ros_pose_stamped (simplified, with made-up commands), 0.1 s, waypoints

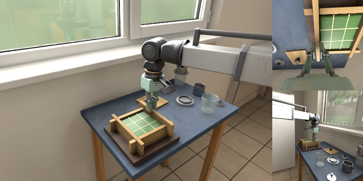R 291 -670 95, 0 0 -100, 100 -1 0, 11. Base. Camera 695 -236 492, -53 -70 -48, -80 59 2
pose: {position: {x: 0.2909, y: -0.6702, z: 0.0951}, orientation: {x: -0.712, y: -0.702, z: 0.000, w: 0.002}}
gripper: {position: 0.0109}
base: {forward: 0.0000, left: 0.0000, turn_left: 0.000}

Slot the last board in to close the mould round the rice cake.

pose: {position: {x: 0.2918, y: -0.6710, z: 0.0935}, orientation: {x: -0.711, y: -0.703, z: -0.001, w: 0.000}}
gripper: {position: 0.0000}
base: {forward: -0.0005, left: 0.0000, turn_left: 0.000}
